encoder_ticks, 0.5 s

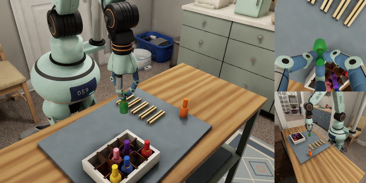R joints 9 12 114 2 46 -11, 410 -64 160, 1 0 -100, 100 2 1, 11, tips 0 -13 146, 11 6 147, -12 7 146. Torso joints 278. Base. Camera 880 -487 586, -58 60 -55, 71 70 1
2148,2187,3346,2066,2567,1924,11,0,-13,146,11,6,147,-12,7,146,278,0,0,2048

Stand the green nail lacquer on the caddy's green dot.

2191,2362,3054,2068,2683,1882,0,0,0,140,-6,-5,136,3,-2,136,278,0,0,2048
